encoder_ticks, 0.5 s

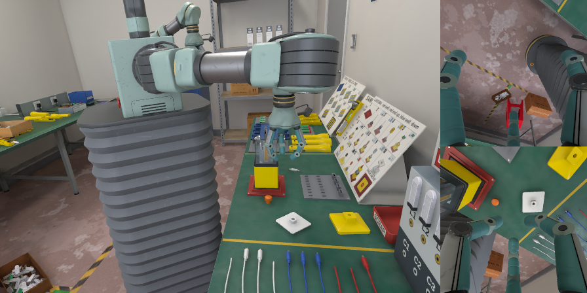R joints 94 60 -104 132 -125 98 -25, 364 -267 201, 0 -1 -100, -38 -92 1, 39, tips 0 -27 146, 23 14 146, -24 14 146. L joints 150 83 -115 116 -136 158 -91, 304 450 433, 0 0 -100, 50 -87 0, 142, tips 0 82 147, 71 -41 147, -71 -41 147. Torso joints 433. Base. Camera -35 -910 532, 28 89 -37, 94 -33 -8
3114,2729,869,3548,622,3158,1764,39,0,-27,146,23,14,146,-24,14,146,3749,2988,735,3370,500,3843,1011,142,0,82,147,71,-41,147,-71,-41,147,433,0,0,2048

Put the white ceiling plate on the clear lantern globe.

2943,2828,801,3456,518,2959,1678,27,0,-21,145,17,9,145,-19,11,145,3748,2986,735,3369,501,3841,1011,142,0,82,147,71,-41,147,-71,-41,147,433,0,0,2048
